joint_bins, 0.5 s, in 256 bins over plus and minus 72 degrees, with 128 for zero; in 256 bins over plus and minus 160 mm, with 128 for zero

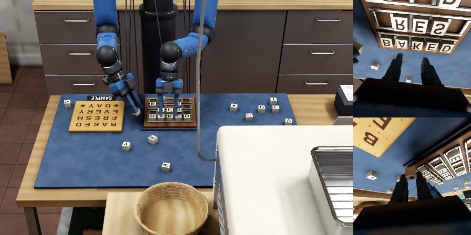R joints -5 0 109 26 -87 -49, 493 -80 90, 29 46 -84, -85 53 0, 23. L joints -26 5 104 -7 -87 18, 510 40 82, 39 -5 -92, 12 99 0, 44. Torso joints 771. Base. Camera 2104 35 1203, -81 2 -58, 2 100 1

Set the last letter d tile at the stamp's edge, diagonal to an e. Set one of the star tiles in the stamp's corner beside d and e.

119 118 139 134 115 107 1 141 162 76 134 157 112 119 128 128 128 128
